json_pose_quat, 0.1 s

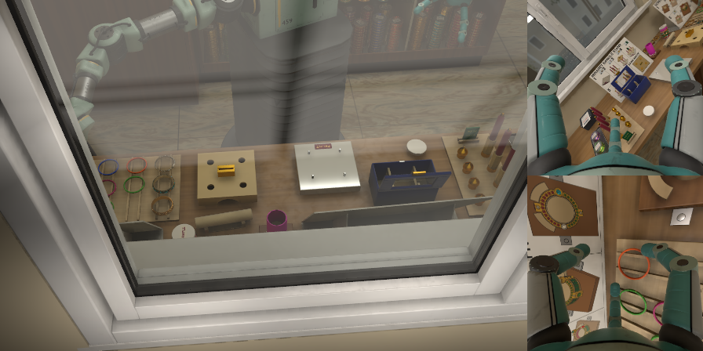R 383 -836 62, 32 -43 -84, -50 68 -54, 82, tips 0 -48 147, 43 25 147, -42 24 146. L 434 273 350, 60 -79 -7, -79 -59 -15, 142, tips 0 82 147, 71 -41 147, -71 -41 147. Base. Camera 1416 -694 1294, -57 24 -78, 41 91 -2
{"right": {"position": [0.383, -0.836, 0.062], "rotation": [0.089, -0.301, 0.911, -0.267], "gripper": 0.082, "thumb": [0.000, -0.048, 0.147], "index": [0.043, 0.025, 0.147], "middle": [-0.042, 0.024, 0.146]}, "left": {"position": [0.434, 0.273, 0.350], "rotation": [0.255, 0.629, -0.375, 0.632], "gripper": 0.142, "thumb": [0.000, 0.082, 0.147], "index": [0.071, -0.041, 0.147], "middle": [-0.071, -0.041, 0.147]}, "base": [0.000, 0.000, 0.000]}

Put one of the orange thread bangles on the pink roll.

{"right": {"position": [0.383, -0.837, 0.045], "gripper": 0.073, "thumb": [0.000, -0.047, 0.147], "index": [0.040, 0.023, 0.147], "middle": [-0.040, 0.023, 0.146]}, "left": {"rotation": [0.254, 0.629, -0.375, 0.632]}}
